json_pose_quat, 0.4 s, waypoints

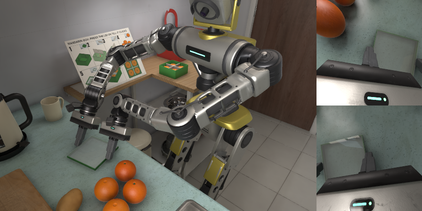R 522 -222 18, 53 21 -82, 40 -91 3, 0. L 458 -80 17, 51 27 -82, 43 -90 -2, 0. Base. Camera 717 550 632, -53 -68 -51, -79 61 0
{"right": {"position": [0.522, -0.222, 0.018], "rotation": [0.050, -0.932, -0.200, -0.297], "gripper": 0.000}, "left": {"position": [0.458, -0.080, 0.017], "rotation": [0.078, -0.930, -0.209, -0.292], "gripper": 0.000}, "base": [0.000, 0.000, 0.000]}

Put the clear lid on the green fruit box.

{"right": {"position": [0.514, -0.194, 0.087], "rotation": [0.057, -0.937, -0.179, -0.295], "gripper": 0.001}, "left": {"position": [0.464, -0.066, 0.087], "rotation": [0.058, -0.937, -0.178, -0.295]}}
